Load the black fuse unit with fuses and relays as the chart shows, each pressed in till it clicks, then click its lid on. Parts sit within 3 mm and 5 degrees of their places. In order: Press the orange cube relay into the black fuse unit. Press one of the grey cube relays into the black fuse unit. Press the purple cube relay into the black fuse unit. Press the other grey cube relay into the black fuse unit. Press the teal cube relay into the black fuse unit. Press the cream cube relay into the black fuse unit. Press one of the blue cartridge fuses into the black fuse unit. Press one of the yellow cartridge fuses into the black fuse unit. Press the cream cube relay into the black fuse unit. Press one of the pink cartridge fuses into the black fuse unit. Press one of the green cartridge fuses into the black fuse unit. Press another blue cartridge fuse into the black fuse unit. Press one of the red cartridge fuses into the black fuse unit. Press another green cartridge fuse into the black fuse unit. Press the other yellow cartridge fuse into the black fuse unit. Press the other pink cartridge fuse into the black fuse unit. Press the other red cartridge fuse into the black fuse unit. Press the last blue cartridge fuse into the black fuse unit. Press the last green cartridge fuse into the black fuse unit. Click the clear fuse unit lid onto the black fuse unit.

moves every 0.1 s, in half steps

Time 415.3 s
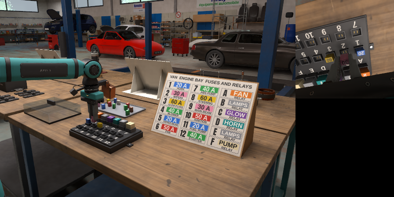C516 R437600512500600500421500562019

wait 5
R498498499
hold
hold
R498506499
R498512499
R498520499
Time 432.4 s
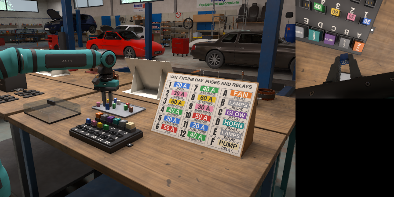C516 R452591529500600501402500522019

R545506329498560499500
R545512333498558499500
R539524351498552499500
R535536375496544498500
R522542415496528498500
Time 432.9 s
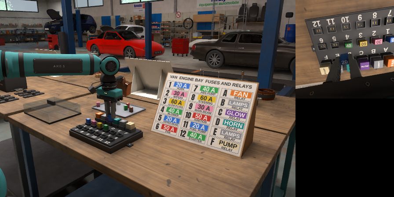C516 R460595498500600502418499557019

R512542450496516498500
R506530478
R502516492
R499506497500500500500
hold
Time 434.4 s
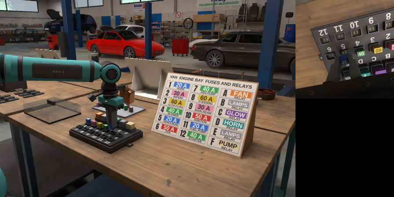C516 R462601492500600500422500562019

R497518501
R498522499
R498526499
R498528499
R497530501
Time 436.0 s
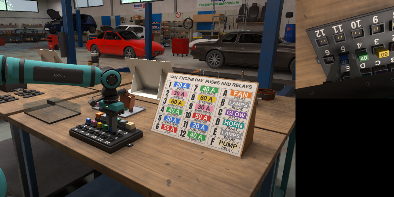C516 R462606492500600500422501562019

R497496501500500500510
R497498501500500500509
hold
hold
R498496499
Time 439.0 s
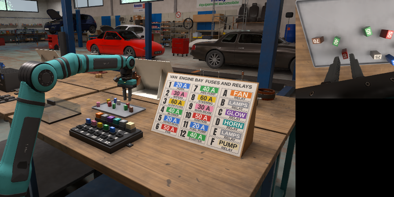C516 R468606604500600500412500547024

hold
hold
hold
R499498497500498500500
hold
hold
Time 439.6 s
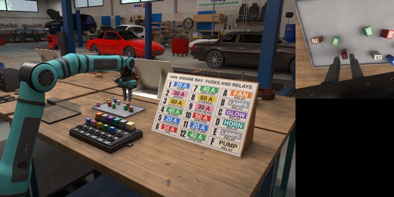C516 R468607604500600500412500547024

hold
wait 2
R500514500500502500500
R501532498
R501542498500504500500
R501540498
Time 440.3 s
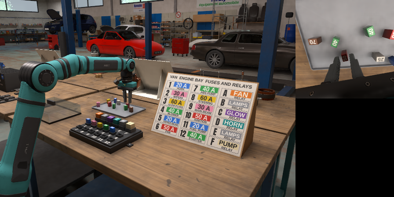C516 R468611604500600500412500547024

R499526497
hold
hold
R498498499503500499476
hold
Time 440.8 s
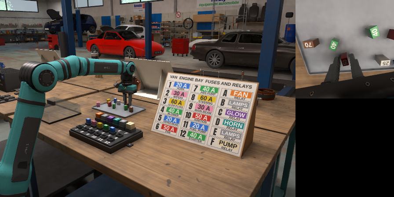C516 R468614604500600500412500548016

hold
R499498497500500500500
hold
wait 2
R499472497
R500444491500498500500
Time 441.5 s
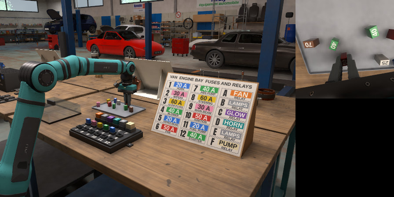C516 R468613604500600500412500548013

R500408471500490500500
R500390443500482500500
R500394405500468500500
R500414372500458500500
R502442351500450500500
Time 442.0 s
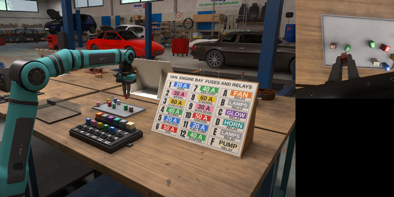C516 R468595590500600501405500532013

R502466340500448500500
R502482335498446499500
R501492333498444499500
R499496332498444499500
R499498332498444499500
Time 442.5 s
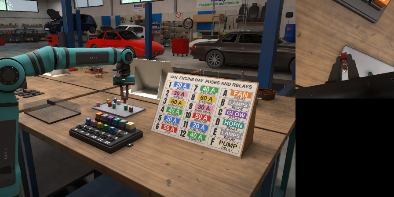C516 R469592557500600501400500495013

R499498332498444499500
R502500331498442499500
R502500331498442499500
R502500331498444499500
R499500332498444499500
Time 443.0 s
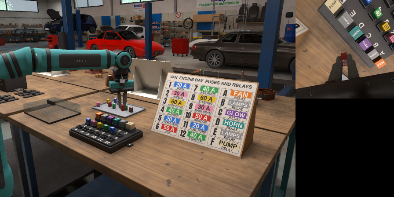C516 R469592525500600501410501457013

R499500332498444499500
R499506332498444499500
R501512337498446499500
R502526355497452501500
R501536381497460501500
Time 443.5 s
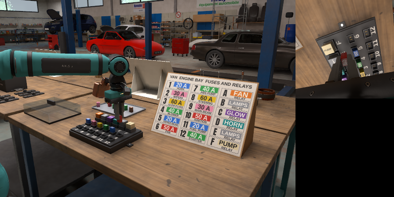C516 R470594493500600502431501427013

R500542420497474501500
R499538455498486499500
R498528481
hold
hold
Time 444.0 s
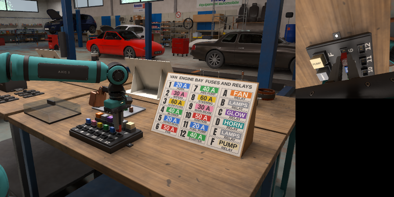C516 R470601486500600501438500422013

hold
hold
R501504498
R503510499498500499500
R503518499
R500522500
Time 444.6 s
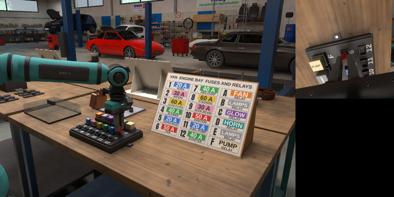C516 R470603486500600500438500422013

R498526499
R498528499
R498528499
R498528499
hold
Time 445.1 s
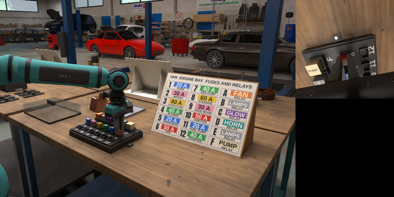C516 R470607486500600500438500422013

hold
R498506499
R498496499
R498494499
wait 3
R498496499500500500510
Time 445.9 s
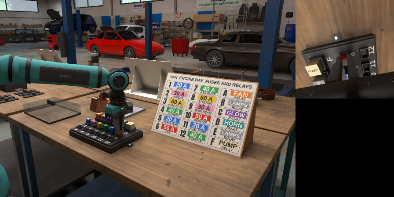C516 R470607486500600500438500422013

R498498499500500500509
hold
hold
R498496499
R498490499
R498472499
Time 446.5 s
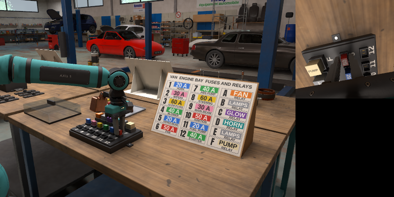C516 R470606486500600500438500422022

R497454505500500500508
R496442531500504500500
R496440565500508500500
R495452606500512500500
R493466636501516498500
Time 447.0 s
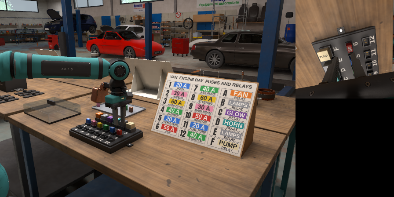C516 R470597494500600500435499424030

R491480655501518498500
R490488663502520501500
R490492668502520501500
R490496668502520501500
R490498668503520499500
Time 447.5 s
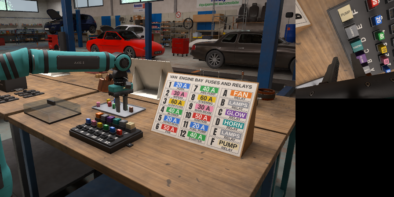C516 R469594525500600499426499433030

R490498668503520499500
R490500668503520499500
R491500670502520501500
R491502670502520501500
R492504668502520501500
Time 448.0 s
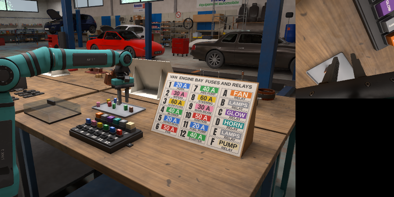C516 R468594558500600499417500444030

R491510666503520499500
R491520661503518499500
R492538644503516499500
R493556618502514501500
R495560577
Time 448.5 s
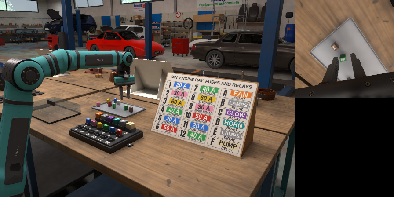C516 R466599588500600499411500454030

R497554543
R499536517
hold
hold
hold
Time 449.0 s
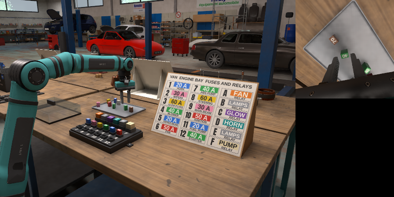C516 R466607594500600500410500456030

hold
R499516497
R499532497500498500500
R499542497
R501538498
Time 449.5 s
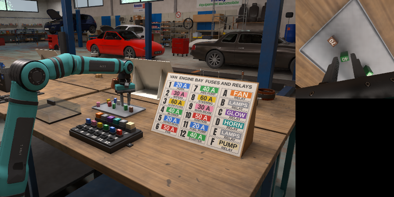C516 R466612594500600500410500456030

R500524500501498498500
R499512497
hold
R499500497500500500470
hold
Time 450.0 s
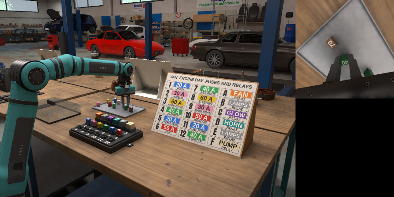C516 R466614594500600500411500455019

hold
hold
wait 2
R498472499
R494442493500502500500
R484406473500510500500
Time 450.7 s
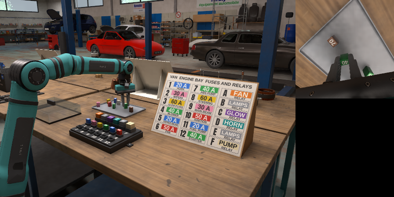C516 R466610593500600500410500455019

R469386443500520500500
R452392409500534500500
R436416382500544500500
R428446362500552500500
R421468353500556500500
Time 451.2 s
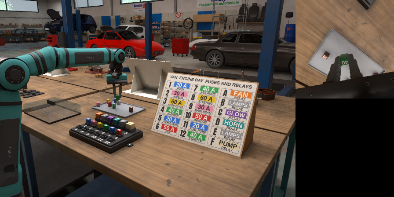C516 R455593574501600500402501480019

R419484347500558500500
R417494346500558500500
R417498346500558500500
R419498347499558502500
R419498347499558502500
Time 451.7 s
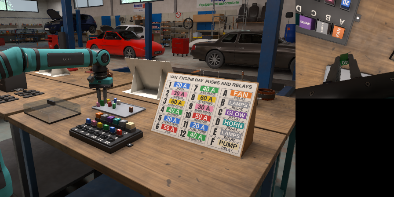C516 R440592544500600501402500520019

R417500346499558502500
R417506346498558499500
R419512352498556499500
R428524367498550499500
R441536391500540500500
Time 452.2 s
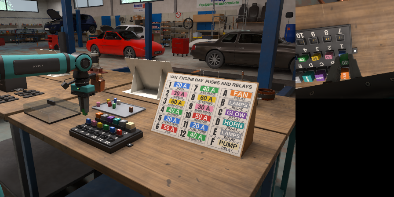C516 R424594516500600500416500555019

R460542426500528500500
R478540459
R491528482
hold
hold
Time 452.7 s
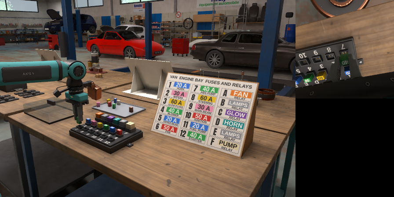C516 R421601509500600500422500562019

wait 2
R501504498
R501512498499500502500
R501520498
R501524498
R501528498
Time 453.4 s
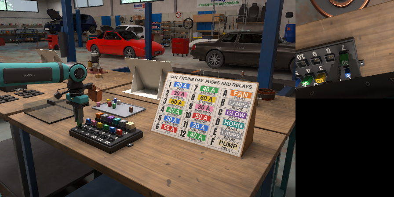C516 R421604508500600500422500562019

R498528499
R498528499
R498528499
hold
hold
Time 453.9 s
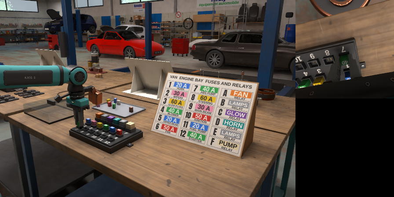C516 R421607508500600500422500562019

R498506499
R498498499
R498496499
hold
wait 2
R498498499500500500510
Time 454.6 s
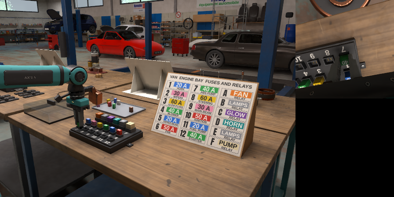C516 R421607508500600500422500562019

R498500499500500500509
hold
R499498497
R499496497
R499490497
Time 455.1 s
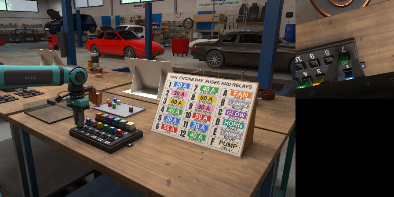C516 R421607508500600500422500562028

R498474499
R499456506
R502448534500498500500
R507452570
R512466612500496500500
